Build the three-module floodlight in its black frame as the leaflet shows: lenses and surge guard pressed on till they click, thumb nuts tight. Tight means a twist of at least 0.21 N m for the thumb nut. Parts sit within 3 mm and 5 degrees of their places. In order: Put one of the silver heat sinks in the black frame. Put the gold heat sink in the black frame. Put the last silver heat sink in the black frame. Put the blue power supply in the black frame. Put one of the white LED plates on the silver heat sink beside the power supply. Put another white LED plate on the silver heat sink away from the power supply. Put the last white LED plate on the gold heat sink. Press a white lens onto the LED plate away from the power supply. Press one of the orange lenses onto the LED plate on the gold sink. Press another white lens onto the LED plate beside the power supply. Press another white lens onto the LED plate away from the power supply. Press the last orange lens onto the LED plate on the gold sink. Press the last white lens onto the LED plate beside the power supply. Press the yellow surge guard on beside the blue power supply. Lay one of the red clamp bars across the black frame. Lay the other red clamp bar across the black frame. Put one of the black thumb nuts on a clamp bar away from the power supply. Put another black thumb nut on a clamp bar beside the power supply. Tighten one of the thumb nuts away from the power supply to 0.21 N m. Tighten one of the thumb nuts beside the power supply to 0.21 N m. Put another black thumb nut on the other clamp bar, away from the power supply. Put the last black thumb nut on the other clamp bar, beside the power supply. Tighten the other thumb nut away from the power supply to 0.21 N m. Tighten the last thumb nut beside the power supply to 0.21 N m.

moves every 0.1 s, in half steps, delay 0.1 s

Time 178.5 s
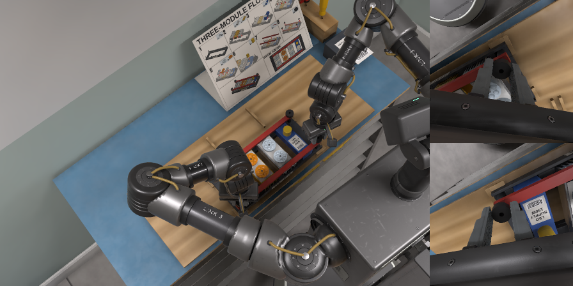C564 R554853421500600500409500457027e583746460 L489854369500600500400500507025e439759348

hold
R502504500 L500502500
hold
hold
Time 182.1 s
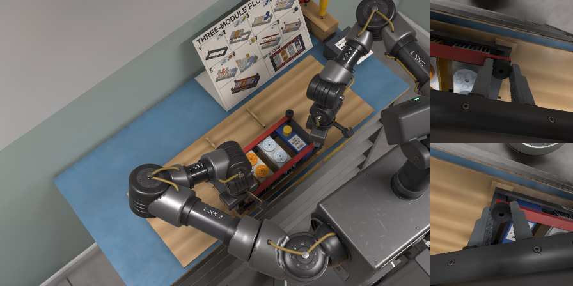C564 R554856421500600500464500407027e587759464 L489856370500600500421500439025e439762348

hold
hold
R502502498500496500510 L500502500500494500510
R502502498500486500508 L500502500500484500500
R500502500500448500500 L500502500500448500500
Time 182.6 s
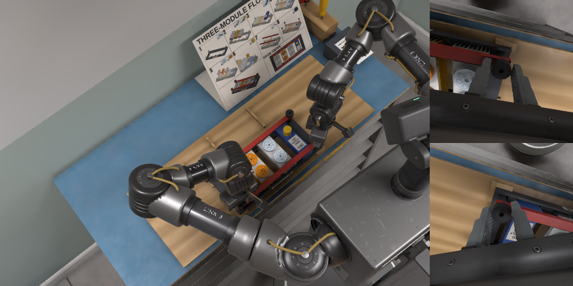C564 R554856421500600501466501406036e586759464 L489856370500600500422500437035e439762348

R498500500500410500500e498490500 L500500500500410500500
R500498500500388500500 L500498500500386500500
R500498500500382500500 L500498500500382500500e505492506
R500500500500380500500 L500500498500380500500
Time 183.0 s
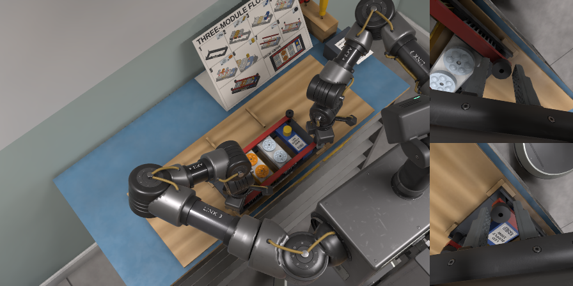C564 R554856421500600501527501404035e586758463 L489856370500600500474500403035e439762348

R500500500500384500500e500490500 L500500500500384500500
R500500500500384500500 L500500500500384500500
R500500500500382500500 L500500500500382500500
R500500500500382500500e498488496 L502498500500380500500e503494508
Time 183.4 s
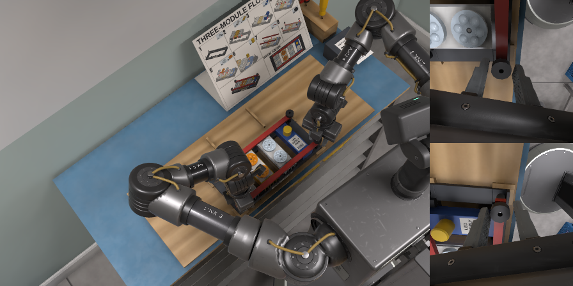C564 R554856421500600500589500454035e586757463 L489856369500600500553500415035e439761348

R500500500500382500500 L502500500500382502500
R500500500500384500500 L500500500500384502500
R500500500500384500500 L500500500500384500500e500494500
R500500500500382500500 L500500500500382500500
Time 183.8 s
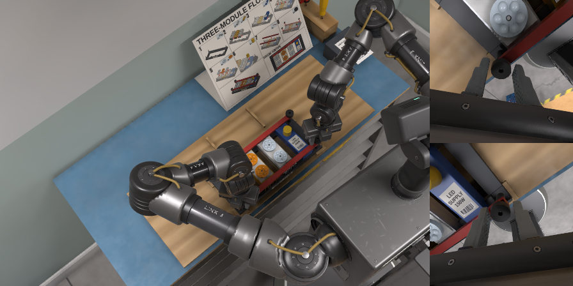C564 R554856421500600500594500534035e585755463 L489856369500600500598500481035e440761349

R500500500500382500500e498488498 L500500500500382500500
R502500500500382500500 L500500500500382500500
R500498500500382500500 L500500500500382500500
R500500498500382500500e496490496 L502500500500382500500e502496504
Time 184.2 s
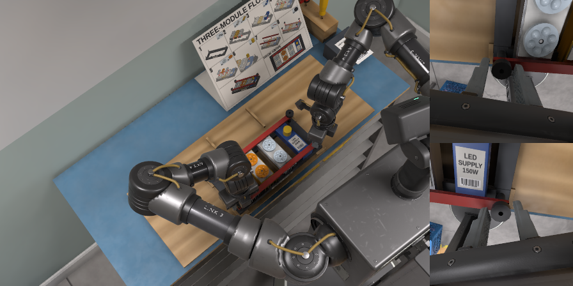C564 R554856421500600500539500592035e584753462 L489856370500600500580500560035e440760349

R500500500500384500500 L500500500500382500500
R502500500500384500500 L500498500500384500500
R500500500500382500500 L500500500500382500500
R500500500500384500500e495488494 L502500500498384500500e503494506
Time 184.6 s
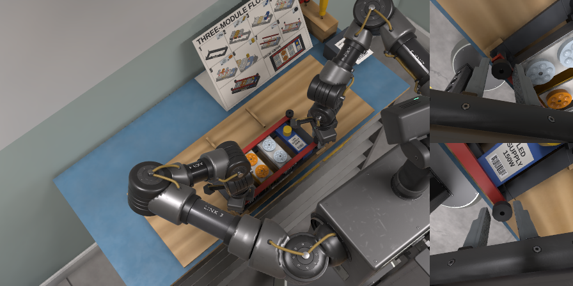C564 R554856421500600500459500591035e584751461 L489856370501600500510500599035e439759348

R500500500500384500500 L500500500498384500500
R500498500500382500500 L500500500500384500500
R500498500500382500500e495490494 L500500500500382502500e500496504
R500500500500384500500 L500500500500382500500
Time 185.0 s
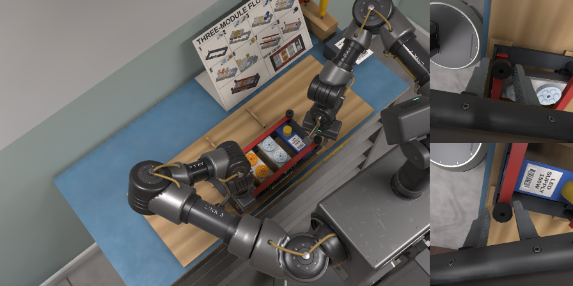C564 R554856421500600500405500532035e583750460 L490856370501600500435500576035e440759349

R500500500500382500500 L500498500500382500500
R500500500500382500500e495490494 L500500500500382500500e500494502
R500500500500390500465 L500500500500390500465
R502500500500434498500 L500500500500434500500
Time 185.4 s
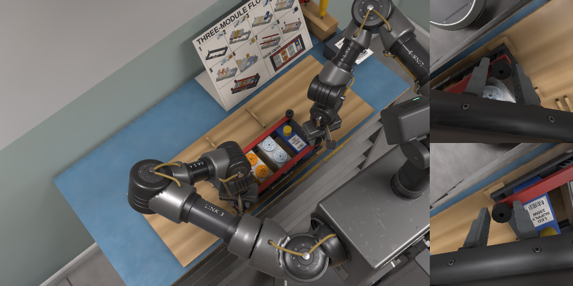C564 R554856421500600500412500452035e582748459 L489856370500600500400500503035e440758349

R502500500500486500500 L502500498500486500500
R500500500500546500500 L502500500500546500500
R500500500500590500500 L500500500500590500500
R500500502500614500500e504506504 L500500500500612500500e500500500
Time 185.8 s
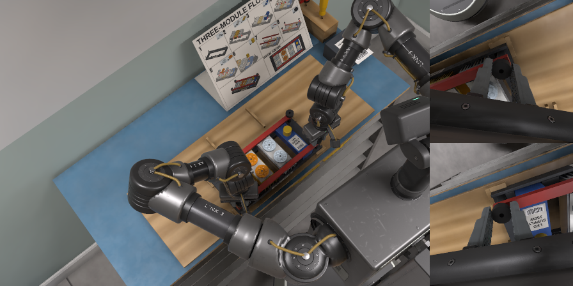C564 R554856421500600500412500453026e582747459 L489856370500600500400500505027e440758349

R502500502500618500500 L500500500500618500500
R502500502500618500500 L500500500500618500500
R502500502500616500500 L500500498500616500500
R504500502500618500500e504506504 L500500498500616500500e502502502
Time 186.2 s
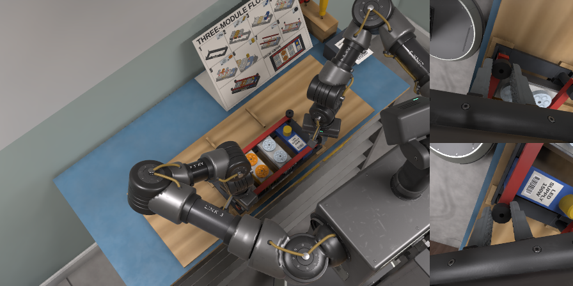C564 R553856421500600500406500533026e583749460 L489856370501600500435500576027e440759349

R504500502500618500500 L500500498500618500500
R504500502500618500500 L500500498500618500500
R506500499500618500500 L500500498500618500500
R506500499500618498500e502506502 L500500500500618500500e502500504
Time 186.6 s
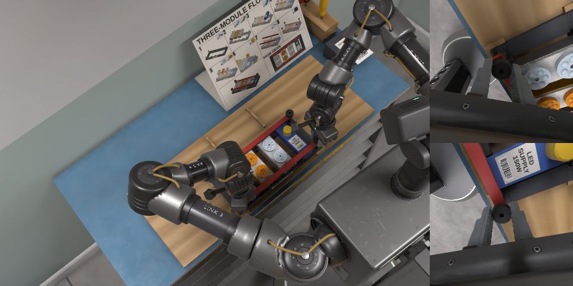C564 R553856421499600500461500592026e584751461 L489856370501600500512500599027e440759349

R506500499500618498500 L500500500500616502500
R506500499500618498500 L500500500500618500500
R506500497500618498500 L500500500500618500500
R506500497498618498500e502506502 L500500500500618500500e500502500
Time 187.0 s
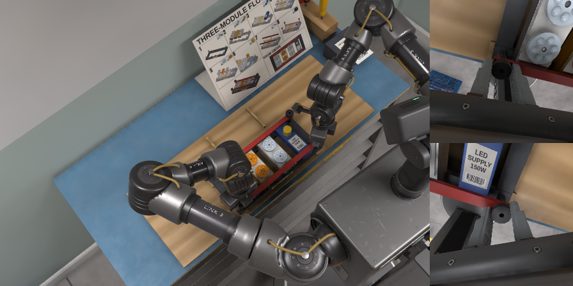C564 R553856422499600500541500591026e584753462 L489856370500600499581500559027e440760349

R506500495498618498500 L500500500502618500500
R506500495500616498500 L500500500502616500500
R506500495500616500500 L500500500500616500500e498502498
R504500496498618500500 L500500500500618500500
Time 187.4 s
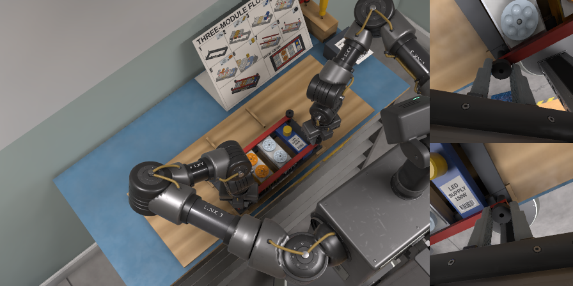C564 R553856422499600501595500532026e585754462 L489856370500600499598500481027e440761349

R504500496498618500500e502504502 L500500500500618500500
R504500496498618500500 L500500500500618500500
R502500496498616500500 L500500500500616500500e498500498
R502500496498618500500 L500500500500618500500
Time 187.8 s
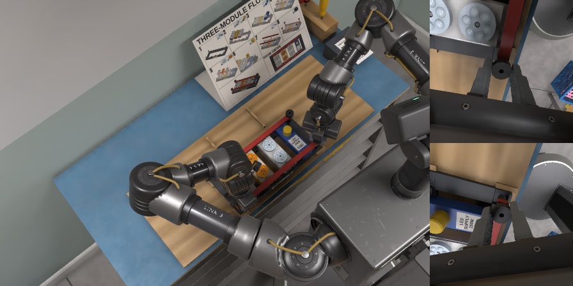C564 R554856422500600501588501452026e585756463 L489856370499600500552500415027e440761349

R502500496498618500500 L500500500500618500500
R500500496500618500500 L500500500500618498500e497502494
R500500496500618500500e498506498 L500500500500618498500
R500500496498616500500 L500500500500616500500
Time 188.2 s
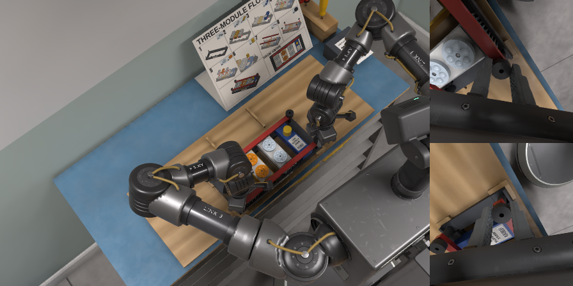C564 R554856421500600501525501403026e586758463 L489856370500600500473500404027e439762348

R500500498500610500500 L500500500500610500500
R500500498500572500500 L500500500500572500500
R500500498500532500500 L500500500500530500500
hold
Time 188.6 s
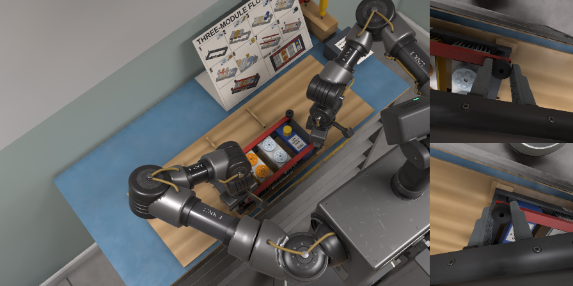C564 R554856421501600500465500406026e587760464 L489856370500600500423500436027e439763347

hold
R500500500500494500510 L500500500500496500510
R500500500500484500509 L500500500500486500508
R500500500500448500500e498492498 L500500500500448500500e503494506
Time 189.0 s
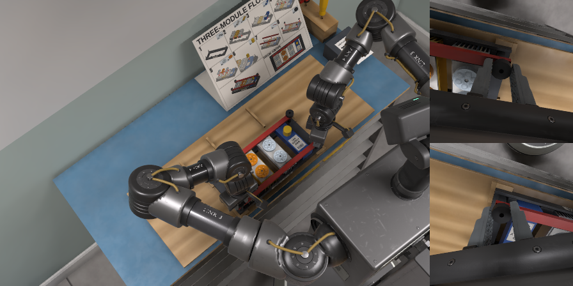C564 R554856421500600500464500407026e587760464 L489856370500600500423500436027e439763347

R500500500500410500500 L500500500500410500500
R500500500500388500500 L500500500500388500500
R500500500500384500500e496490496 L502500498500384500500
R500498500500382500500 L500500498500382500500
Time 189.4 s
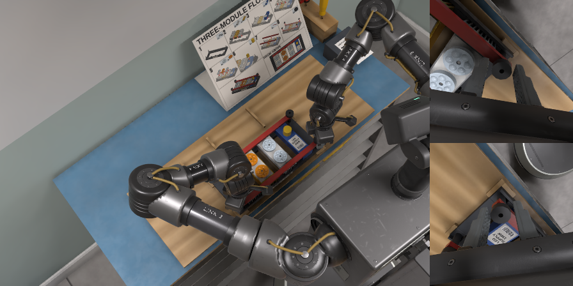C564 R554856421500600500525500403035e586759464 L489856370500600500474500403035e439762348

R500498500500382500500 L500500498500382500500e502490504
R500500500500384500500 L500500500500384500500
R500500500500382500500e496490496 L502498502500384500500
R500500500500382500500 L502498500500382500500
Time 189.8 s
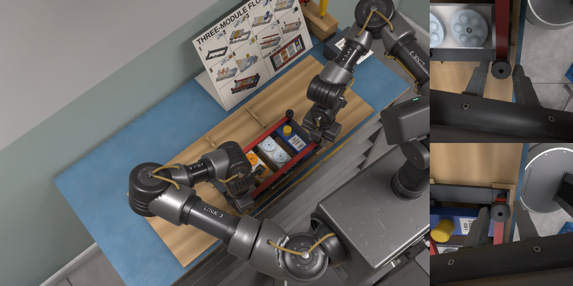C564 R554856421500600500588500453035e586757463 L489856370500600500553500415035e439761348

R500500500500382500500 L500500500500382500500
R502500500500382500500e498492496 L500500498500384500500
R500500500500382500500 L500500500500382500500e505494506
R500500500500382500500 L500498500500382500500
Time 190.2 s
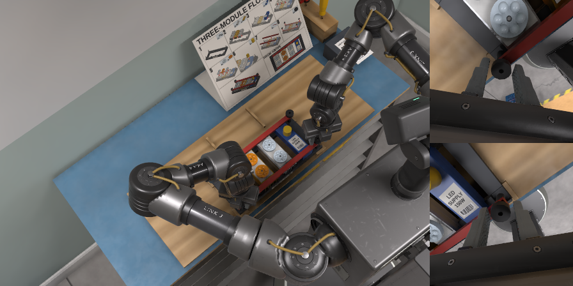C564 R554856421500600500594500534035e585755463 L489856369500600500598500482035e439761348

R500498500500382500500 L500498500500382500500
R502500500500382500500 L500500500500384500500
R500500500500382500500e498488496 L500500500500384500500e503494506
R500500500500384500500 L500500500500384500500
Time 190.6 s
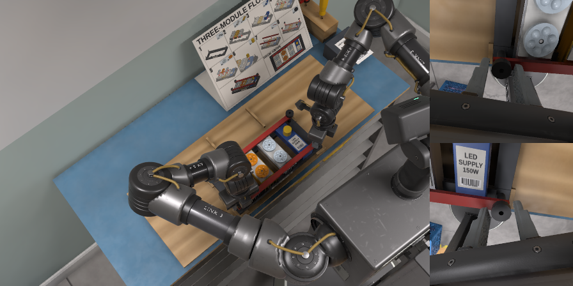C564 R554856421500600500539500592035e584754462 L489856370500600500580500560035e439760348

R500498500500384500500 L500500500500384500500
R502500500500382500500e495490494 L502500500498382500500
R500500500500382500500 L500500500498382500500
R500500500500382500500 L500500500500382500500e502496502
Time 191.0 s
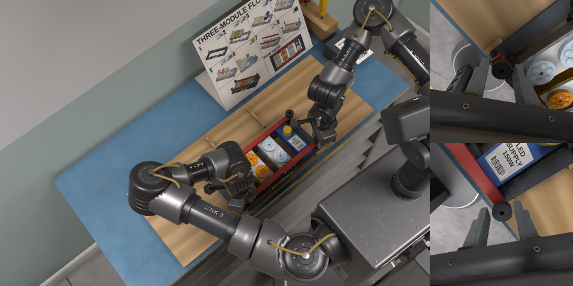C564 R554856421500600500459500591035e584751461 L490856370500600500511500599035e440760349

R500498500500382500500 L500500500500382500500
R500500498500384500500 L502500500500384500500
R500500500500382500500e493488495 L500498500500382500500e504494504
R500500500500384498500 L500500500500384500500
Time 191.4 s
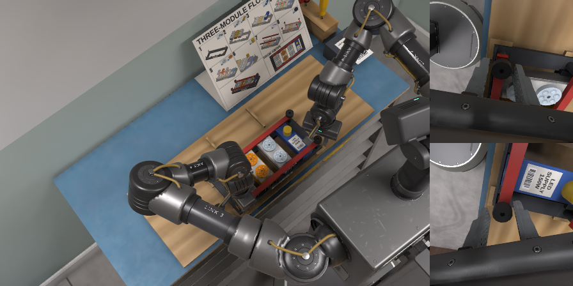C564 R554856421500600500405500531035e583750461 L490856370501600500434500575035e440759349

R500498500500384500500 L500500500500384500500
R500500500500382500500 L500500500500382500500
R500500502500390500465e496490496 L500498500500390500465e504494502
R502500500500432500500 L500500500500432500500
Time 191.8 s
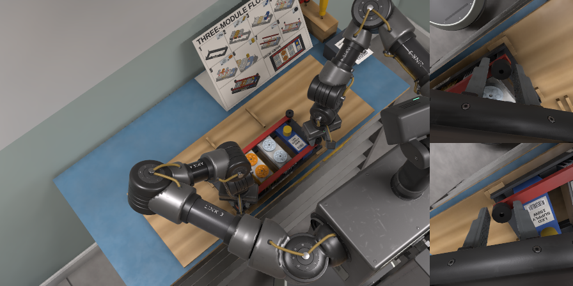C564 R554856421500600500412500453035e582748460 L489856370500600500400500504035e440759349

R502500500500484500500 L500500500500484500500
R502500500500546500500 L500500500500546500500
R502500500500590498500 L500500500500592500500
R502500500500614498500 L500500500500614500500e502502502
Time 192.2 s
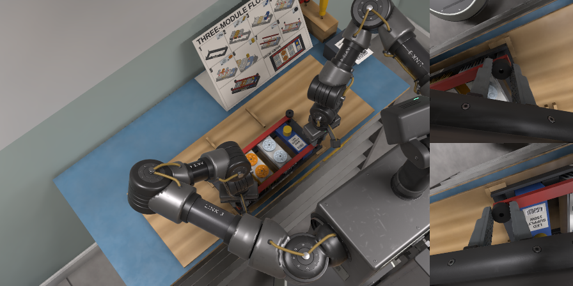C564 R554856421500600500412500453025e582747459 L489856370500600500400500505027e440758349

R502500500500620500500 L500500500500618500500
R502500500500620500500e504506504 L500500500500618500500
R502500500500618500500 L500500500500618500500
R504500500500618500500 L500500500500618500500
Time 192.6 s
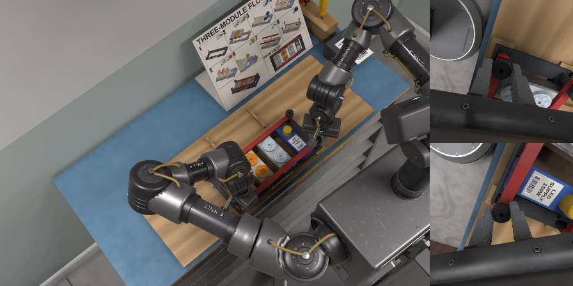C564 R554856421500600500405500533025e582749460 L489856370500600500435500576027e440759349

R504500500500618500500e507508505 L500500500500618500500e500500502
R504500500500618500500 L500500500500616500500
R504500500500618500500 L500500498500618500500
R504500500500620500500e504510504 L500500498500618500500
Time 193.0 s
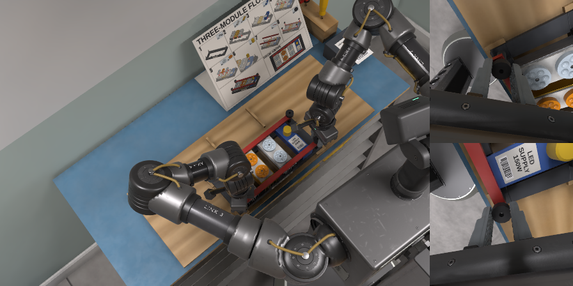C564 R553856421500600500460500591025e583751461 L489856370500600500512500599027e440759349

R504500500500620500500 L500500498500618500500
R504500498500618500500 L500500500500618500500e502498504
R504500498500618500500 L500500500500618500500
R504500498500618500500e502506502 L500500500500618500500
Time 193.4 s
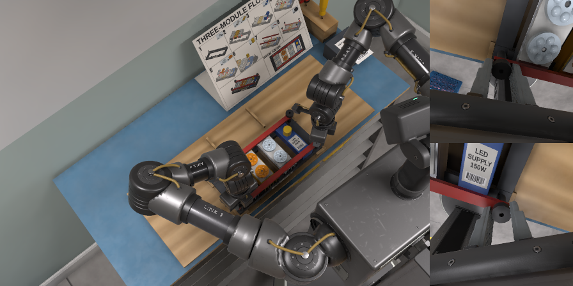C564 R553856421500600500540500592025e584753462 L489856370500600500581500558027e440760349

R504500498500618500500 L500500500500616500500
R504500498500620500500 L500500500500618500500
R504500498500620500500 L500500500500618500500e500504500
R504500496500618500500 L500500500500618500500
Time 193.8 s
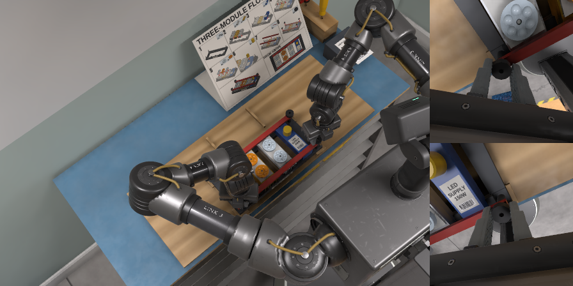C564 R554856422500600500595500532025e585755463 L489856370500600500598500480027e440761349

R504500496500618500500e500504500 L500500500500616500500e498500500
R504500496500618500500 L500500500500618500500
R502500496498618500500 L500500500500618500500
R502500496498618500500 L500500500500618500500e500502500
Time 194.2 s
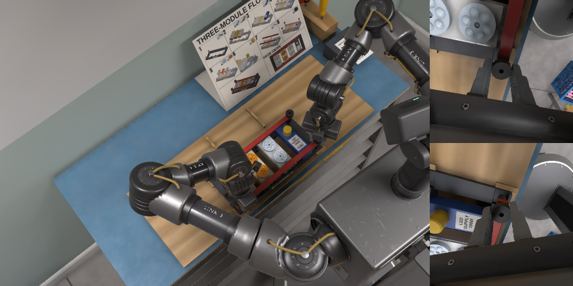C564 R554856422500600501588501453025e585756463 L489856370499600500552500414027e440761349

R502500496498618500500 L500500500500616500500
R502500498500618500500e500506500 L500500500500616500500
R502500498500618500500 L500500500500618500500
R502500498500618500500 L500500500500618500500e498500496
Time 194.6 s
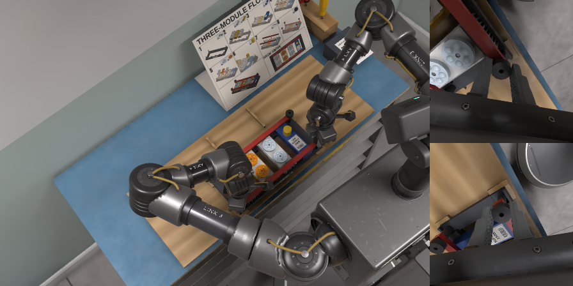C564 R554856421500600501525500403025e586758463 L489856370500600500473500404027e439762348

R502500498500612500500 L500500500500612500500
R502500498500572500500 L500500500500572500500
hold
hold
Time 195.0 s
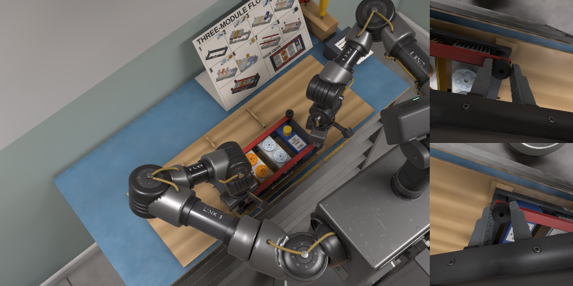C564 R554856421500600500463500407025e587760464 L489856370500600501422500438027e439763348

hold
R502500498500496500510 L500500500500496500510
R502500498500484500500 L500500500500486500508
R502500500500446500500e496490496 L500500500500448500500
R500500500500408500500 L500500500500410500500
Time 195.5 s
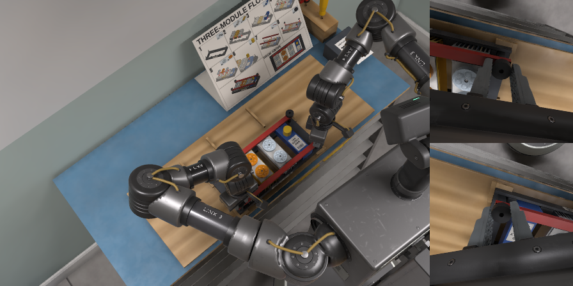C564 R554856421500600500466500406033e587760464 L489856370500600501424500435031e439763348

R498498500500386500500 L500500498500386500500e502496504
R498500500500384500500 L502500498500382500500
R500500500500382502500 L502500500500382500500
R502500500500384500500e498490498 L500500500500384500500e500494502
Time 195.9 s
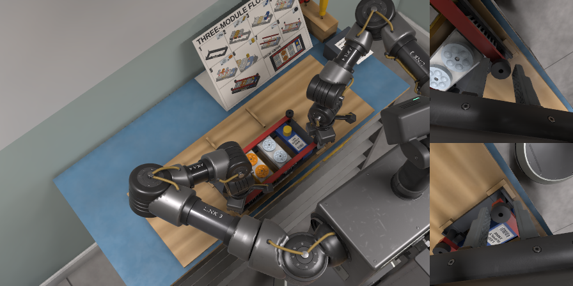C564 R554856421500600500536500407035e586758463 L489856369499600500485500401035e439762348

R502500500500382500500 L500500500500382500500
R500498500500382500500 L500498500500382500500
R498498500500384500500e496488496 L500498500500384500500e500496500
R498500500500382500500 L500500500500384500500
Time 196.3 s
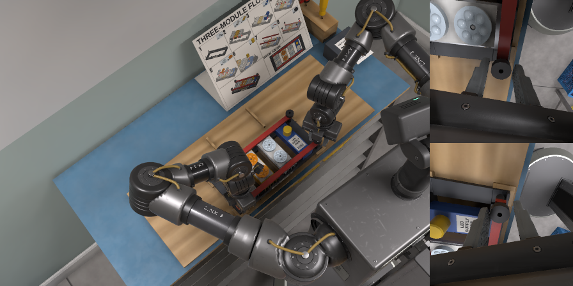C564 R554856421500600500593500463035e586757463 L489856370500600500562500421035e440762349

R500500500500382500500 L500500500500382500500
R502500500500384500500e498490498 L502500500500384500500e502492504
R500500500500384502500 L502500500500384500500
R500500500500384502500 L500500500500384502500
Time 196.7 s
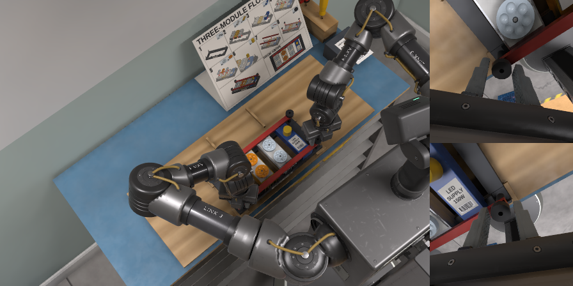C564 R554856421500600500590500543035e585755462 L489856369500600499600500492035e439761349

R502500500500384500500e498488498 L500500500500384502500
R500498500500382500500 L500498500500382500500
R500500498500384500500 L500500500500384500500
R500500500500384500500 L500500500500384500500e500494500
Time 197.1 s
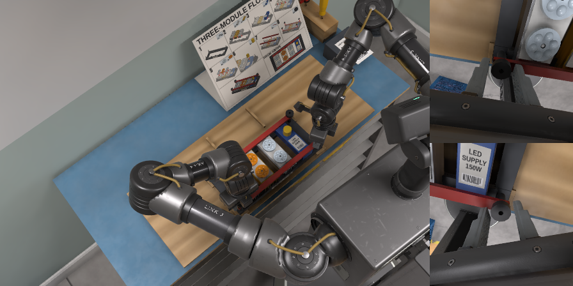C564 R554856421500600500529500596035e584753462 L489856370500600500574500568035e440760349

R500500500500384500500 L500500500500384500500
R500500502500382500500e493488493 L502498500500382500500
R500500500500382500500 L502500500500382500500
R500498500500384500500 L500500500500384500500e505494506
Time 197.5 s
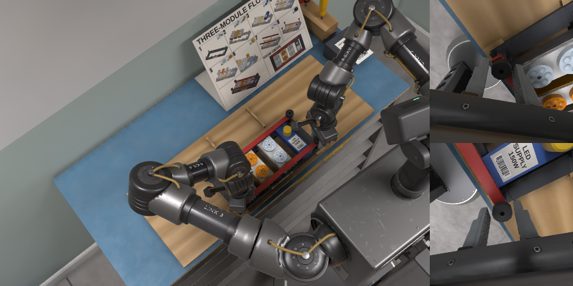C564 R554856421500600500450500587035e583751461 L490856370500600500500500600035e440760348

R502500498500382500500 L500500498500382500500
R500500500500382500500 L500500500500382500500
R500500500500382500500e493490493 L500500500500382500500
R500498500500384500500 L500500500500384500500
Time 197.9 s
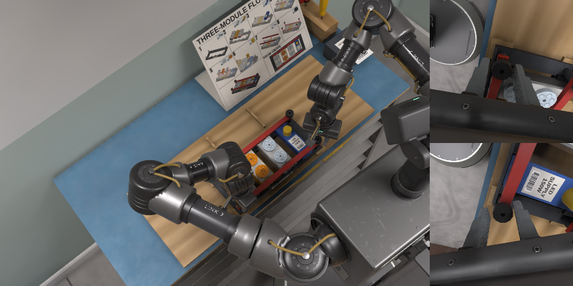C564 R554856421500600500403500522035e583750460 L490856369500600500427500568035e440759349

R500498500500384500500 L500498500500384500500e502492504
R500500500500390500465 L500498500500390500465
R500500500500430500500 L500500500500432500500
R500500500500484500500 L502502500500484500500
